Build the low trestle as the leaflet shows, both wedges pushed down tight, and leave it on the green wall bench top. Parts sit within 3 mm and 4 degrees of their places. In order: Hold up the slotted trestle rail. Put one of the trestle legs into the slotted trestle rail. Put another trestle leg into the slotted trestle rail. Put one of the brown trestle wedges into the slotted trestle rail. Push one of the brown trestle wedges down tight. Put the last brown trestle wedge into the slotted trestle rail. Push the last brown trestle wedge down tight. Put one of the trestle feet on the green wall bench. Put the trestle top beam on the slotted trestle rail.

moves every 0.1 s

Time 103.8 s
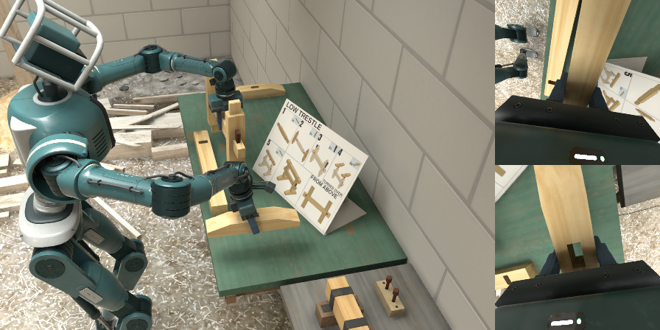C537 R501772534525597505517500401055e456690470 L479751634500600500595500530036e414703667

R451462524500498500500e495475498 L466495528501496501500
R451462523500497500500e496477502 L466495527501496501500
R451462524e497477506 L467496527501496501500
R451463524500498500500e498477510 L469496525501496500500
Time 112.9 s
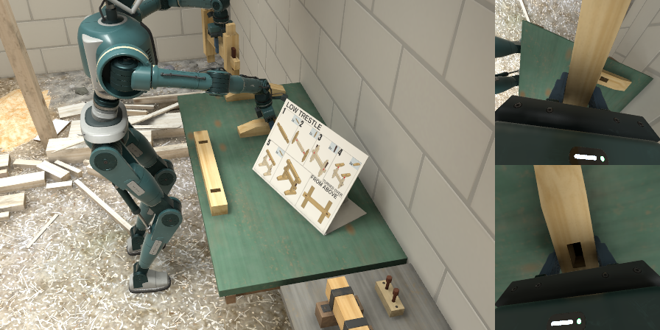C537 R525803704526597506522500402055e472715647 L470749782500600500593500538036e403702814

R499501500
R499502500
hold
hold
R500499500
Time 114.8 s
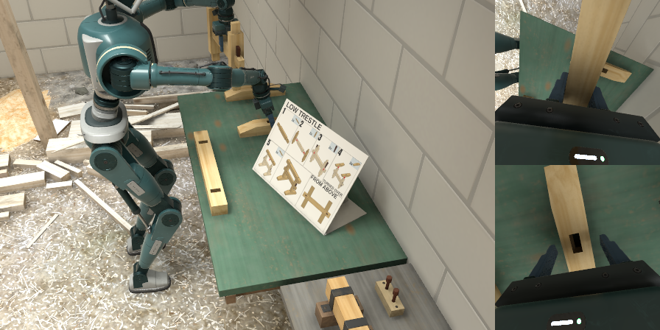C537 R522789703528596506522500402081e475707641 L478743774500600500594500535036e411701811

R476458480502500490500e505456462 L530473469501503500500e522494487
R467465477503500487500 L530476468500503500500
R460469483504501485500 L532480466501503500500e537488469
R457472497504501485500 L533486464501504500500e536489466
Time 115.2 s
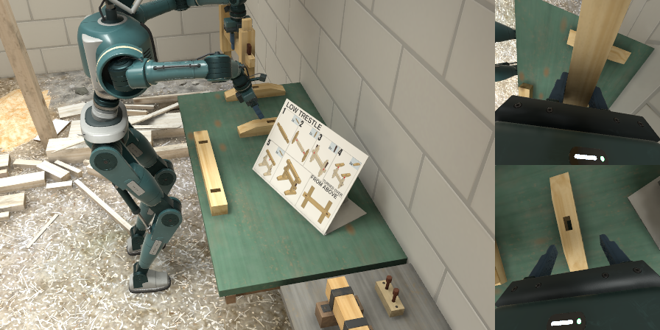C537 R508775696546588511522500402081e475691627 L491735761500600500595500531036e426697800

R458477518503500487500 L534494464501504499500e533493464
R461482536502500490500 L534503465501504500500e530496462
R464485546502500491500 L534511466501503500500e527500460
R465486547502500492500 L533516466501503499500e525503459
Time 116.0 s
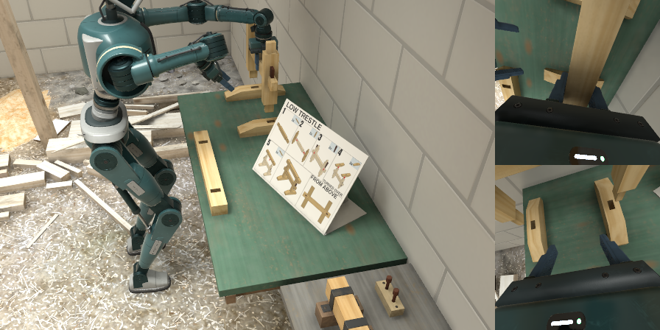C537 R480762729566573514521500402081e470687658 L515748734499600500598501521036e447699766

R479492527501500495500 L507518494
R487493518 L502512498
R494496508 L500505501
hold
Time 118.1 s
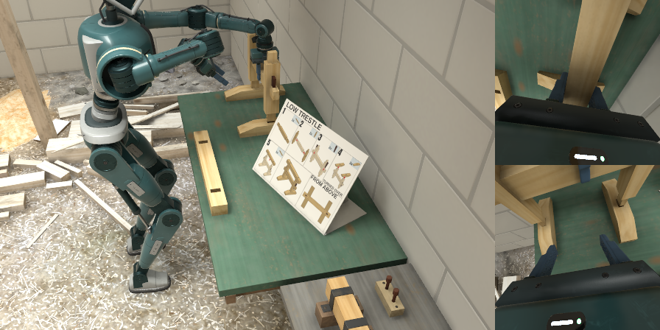C537 R475760736569571515521500402081e466688667 L516759736501600497597500523036e447705767

hold
hold
L500497500
hold
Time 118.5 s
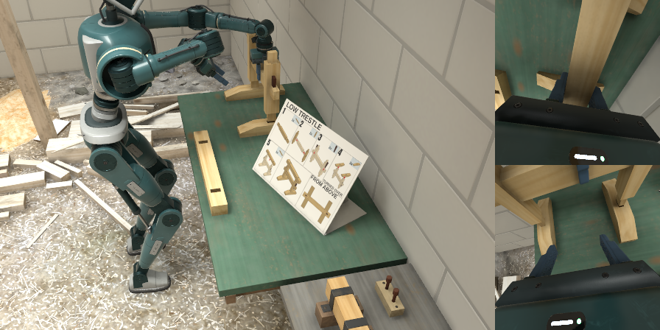C537 R475760736569571515521500402081e466688667 L516759737501600497597500523036e446705767

hold
hold
L499498499
L499500498502501500500
L500501497
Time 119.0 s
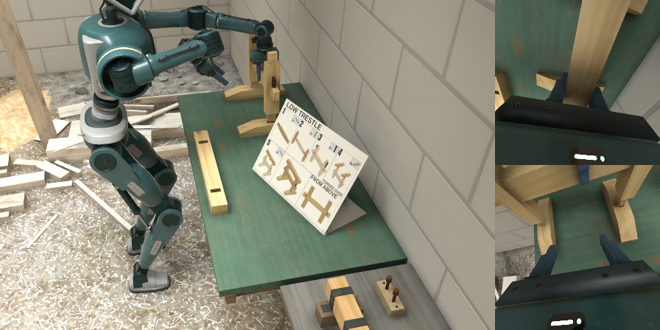C537 R475760736569571515521500402081e466688667 L516760737501600498597500523036e447706767

L500502498502500501500
L500504498502500501500
L500506499
L499503499
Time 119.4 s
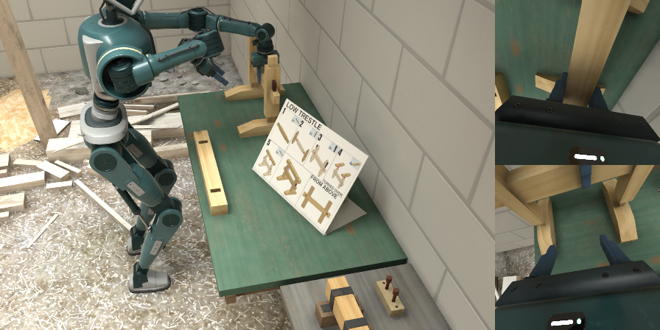C537 R475760736569571515521500402081e466688667 L517763736500600499597500523036e447707764

hold
hold
hold
L499507500
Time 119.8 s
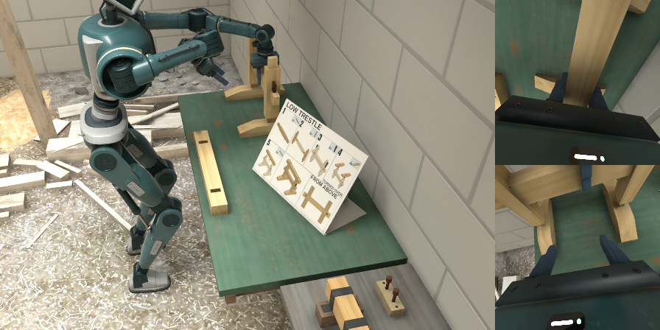C537 R475760736569571515521500402081e466688667 L517763736500600499597500523036e447707765

L499517500
L499520500
L500515500
L499507499
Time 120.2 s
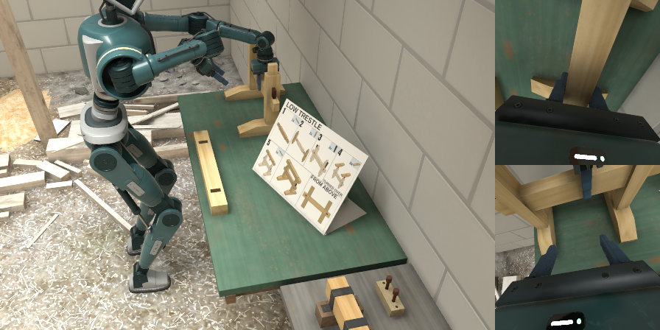C537 R475760736569571515521500402081e466688667 L517770736500600500597500523036e447711763

L499504500
hold
L499504500
L500498500
hold
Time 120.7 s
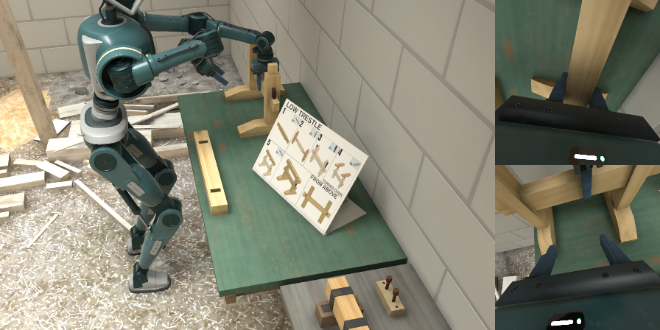C537 R475760736569571515521500402081e466688667 L517770736500600500597500523036e447711763

hold
hold
L500497500
hold
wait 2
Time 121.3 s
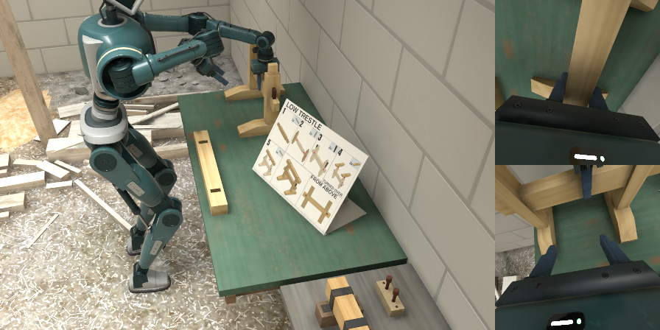C537 R475760736569571515521500402081e466688667 L517770736500600500597500523036e447711763

L500497500501500500540
L500500500500500500540
L499502500500500500540
L499503500500500500540
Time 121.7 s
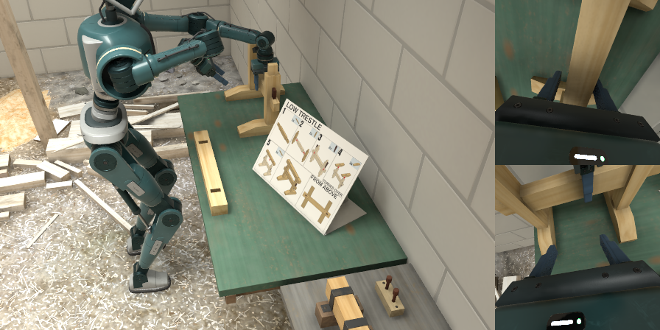C537 R475760736569571515521500402081e466688667 L517770736500600500597500523063e447711763

hold
hold
hold
hold
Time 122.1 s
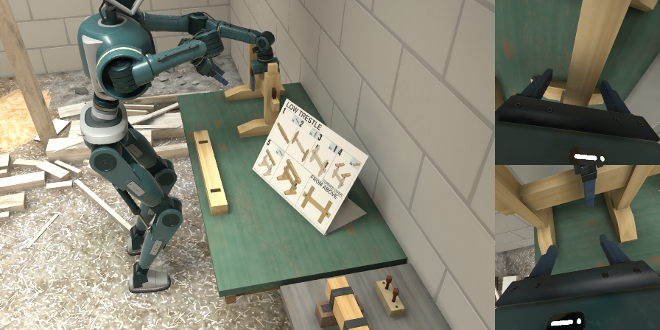C537 R475760736569571515521500402081e466688667 L517770736500600500597500523090e447711763

hold
R501499493502504500500 L500496500
R503498483504511502500 L499490500
R505496470507518504500 L499479500
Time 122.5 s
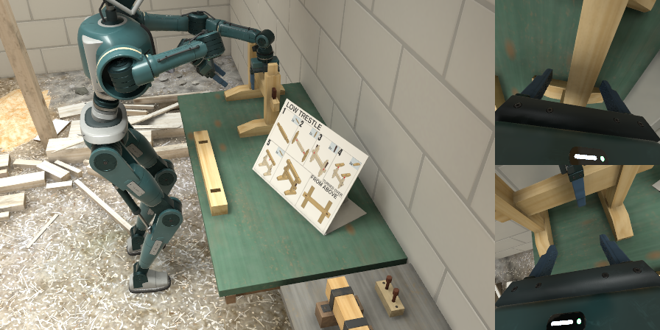C537 R476759731569572511511504401081e467689665 L516768736500600500597500523090e447710763

R507496460509524505500 L500469501
R508496455511528505500 L501461501
R507496454511529506500 L500457500
R507495454510529506500 L496456498
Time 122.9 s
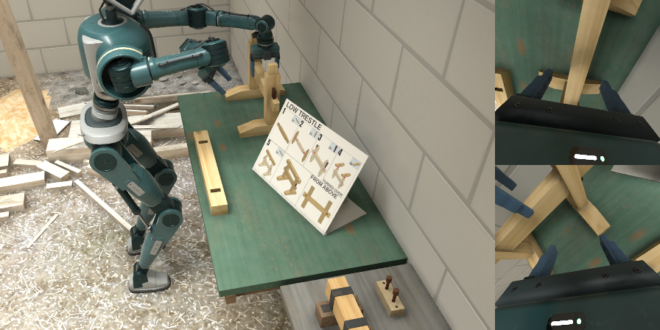C537 R478757713564577496472519406081e472690653 L516751736500600500597500523090e447703765

R507495454510529506500 L491457495500499500500
R507495455510529505500e507501462 L480471489500497500500e496486515
R506496455510528505500e505500460 L469490482500495500500e493496522
R506495455511528506500 L461505479500494501500
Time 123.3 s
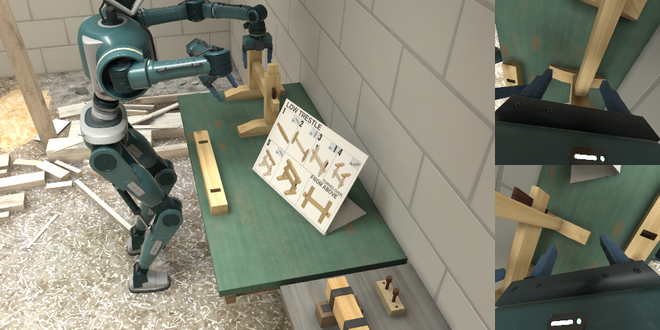C537 R481755694554583484436528429081e475691637 L507742730501600500596499528090e446698770

R505496455511529506500 L459511478500494501500
R506496455510529506500 L458513477500495501500
R505496456510528506500 L458513476500495501500
R506495457510528506500 L459512477499494501500
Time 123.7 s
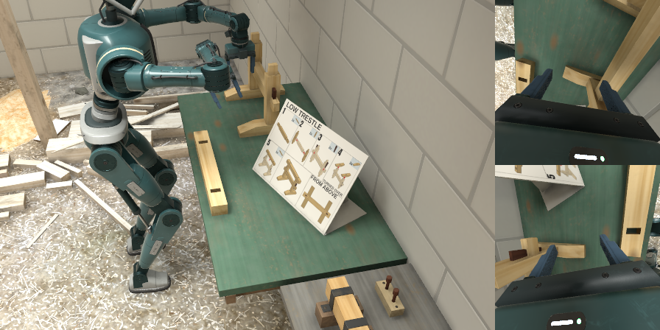C537 R483753675538590479411530466081e474693617 L490746721500600500594500535090e443702777

R505495457510528506500 L459512476499494500500e497509505
R505495457510529506500 L459513477500494500500e498507503
R505496457511529506500 L459513477500494501500e500507499
R506496458511528506500 L459513477500494501500
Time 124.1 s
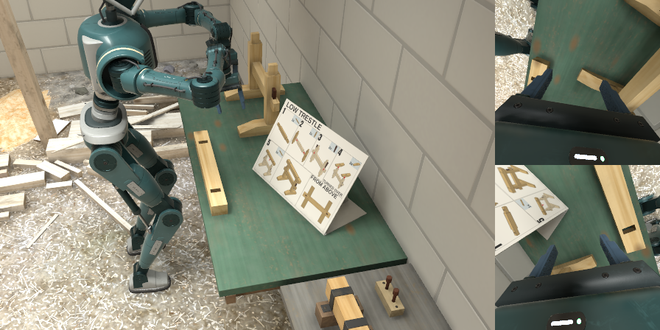C537 R485751658521596481403524510081e467695596 L473751712501600500590499543090e442706779

R506495459510528506500 L459512477499495501500
R505494459510528506500e471500458 L460511477499495501500
R505494459510528505500e469500461 L461511478500494501500
R506495460510528505500e469501466 L464510480500495500500
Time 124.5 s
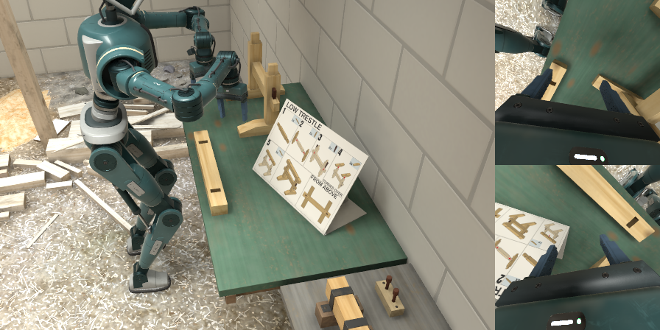C537 R487749640508599490414512550081e455696579 L456756702500600500586500550090e443710776

R506496463509526505500 L469509483500496500500
R505496470508521504500 L477507487499497501500
R503497479506515503500 L483505490500498501500
R502498488503509502500 L490503494500499500500
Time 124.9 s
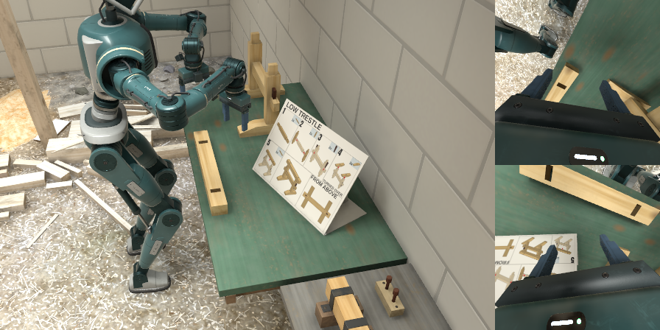C537 R488748629501600500431500573081e445697569 L447759697500600500584500554090e444712771

R501499495
hold
hold
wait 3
L501501500
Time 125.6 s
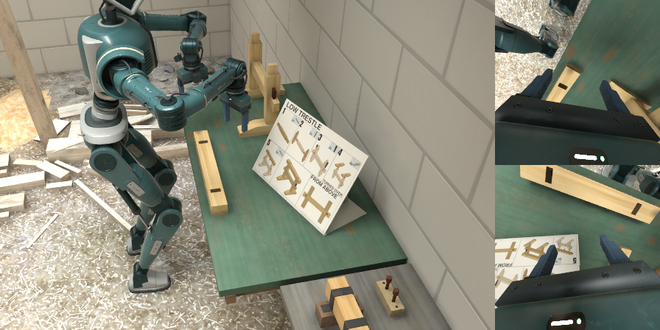C537 R488747629500600500432500573081e444697569 L447759697500600500584500554090e444713771

hold
hold
hold
B500500499
B497497490
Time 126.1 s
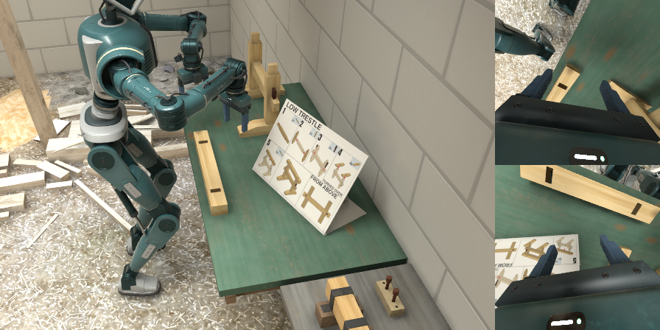C537 R488747628500600500432500574081e444697569 L447759697500600500584500554090e444713771

B493492474
B488486456
L499499498 B484482442
B481480434
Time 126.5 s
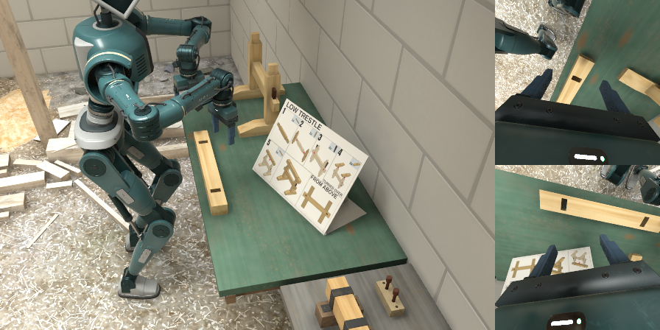C537 R476748606500600500443500582081e427697556 L444759680500600500591500542090e450713757

B480480431
B480480434
B483482441
B487486454
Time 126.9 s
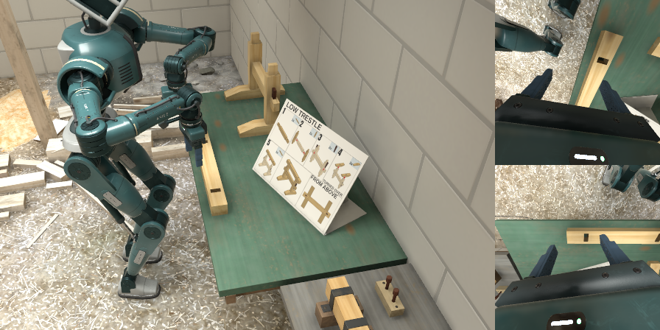C537 R453747580501600500459500591081e396697538 L436759657500600500597500525090e456713731

B492492471
B497497488
hold
hold
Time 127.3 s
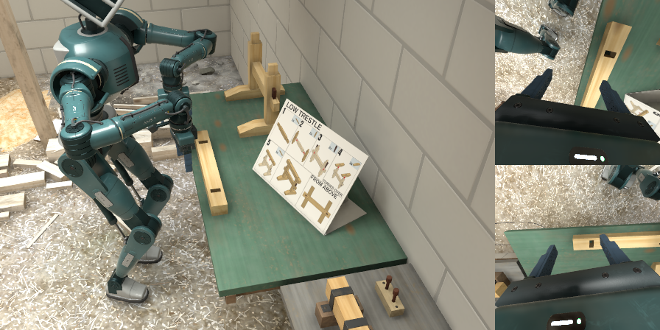C537 R449747576500600500462500592081e386697535 L434759654500600500598500521090e457713724

hold
hold
L510506499
L522513497
